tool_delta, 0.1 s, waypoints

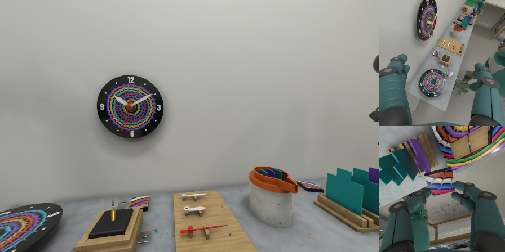R 481 93 246, 1 98 -20, 97 -5 -23, 41, tips 0 -29 145, 12 31 147, -12 27 146. L -359 -113 173, 72 58 38, 52 -8 -85, 126, tips 0 75 145, 12 -74 147, -12 -74 147. Base. Camera 236, 0 5 100, 100 0 0

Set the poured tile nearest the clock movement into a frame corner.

R544561535497501484486t500504499i500494499m500500500 L499500499 B500500500
